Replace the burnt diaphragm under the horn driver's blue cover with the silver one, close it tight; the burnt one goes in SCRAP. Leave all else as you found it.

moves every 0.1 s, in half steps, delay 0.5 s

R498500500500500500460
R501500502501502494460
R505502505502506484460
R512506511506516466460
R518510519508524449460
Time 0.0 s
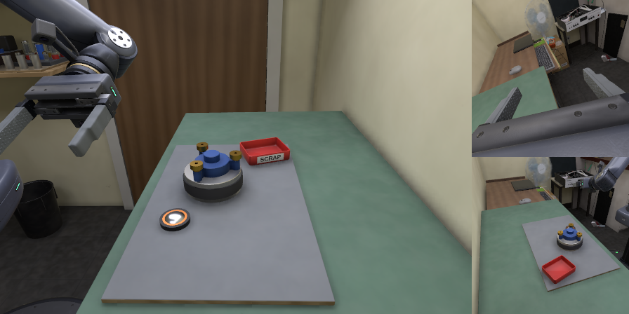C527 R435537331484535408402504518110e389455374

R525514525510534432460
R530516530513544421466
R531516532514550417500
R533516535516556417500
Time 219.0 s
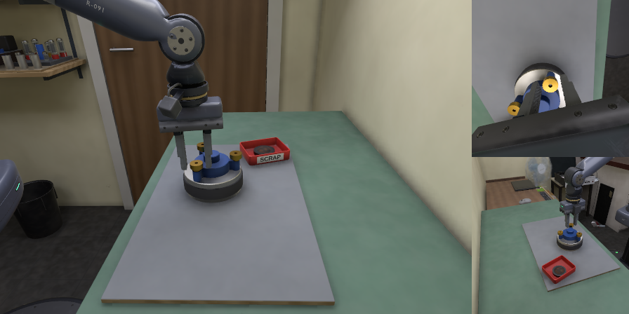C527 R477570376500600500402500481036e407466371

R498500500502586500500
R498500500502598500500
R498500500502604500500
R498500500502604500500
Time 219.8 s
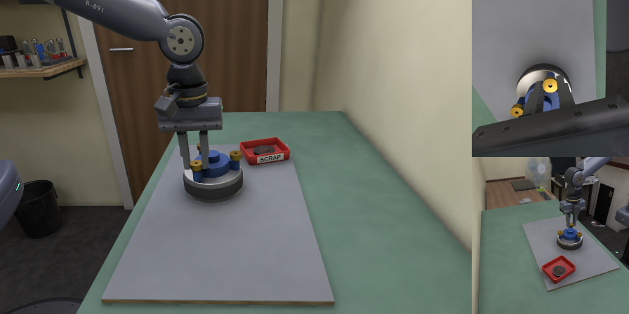C527 R477570376500600500400500509023e406466371

R498500500502606500500
R498500500502606500500
R498500500502606499500
R498500500502604499500
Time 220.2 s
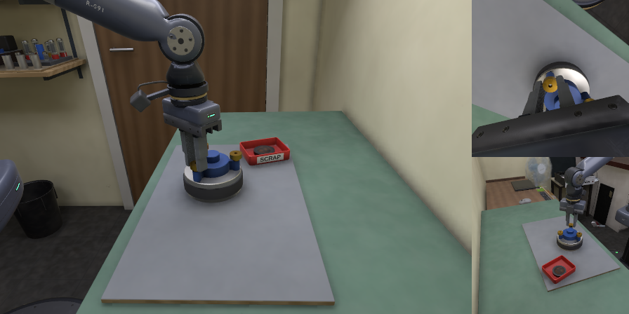C527 R477570376500600500436500577023e407466371

R498500500502606499500
R498500500504604499500
R498500500504606499500
R498500500502606499500
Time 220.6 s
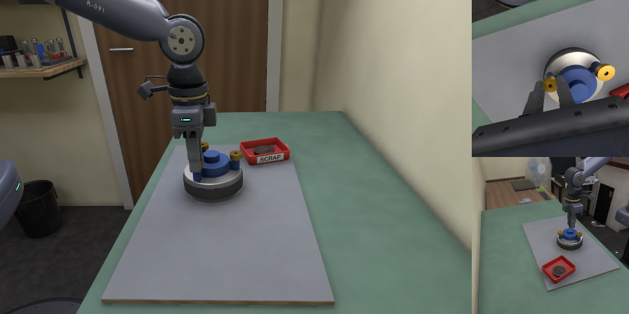C527 R477570376500600499520501598023e407466371

R498500500502606499500
R498500500502606499500
R498500500502606499500
R498500500502602499500
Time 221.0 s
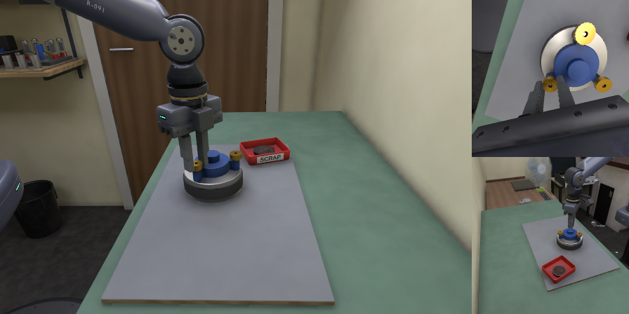C527 R477570376500600500584500554023e407466371

R498500500502594500500
R498500500500578500500
R498500500500548500500
hold
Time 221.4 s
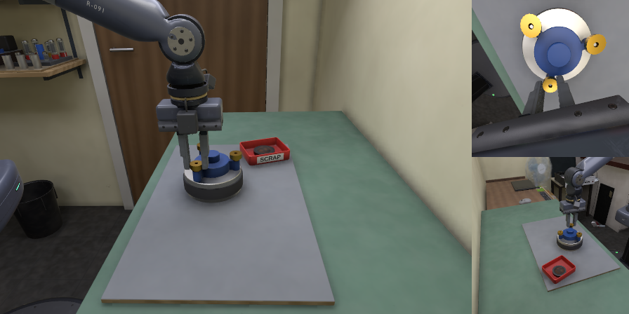C527 R477570376500600500599500486023e407466371

hold
hold
R498500500500510500500
R498500500500518500500
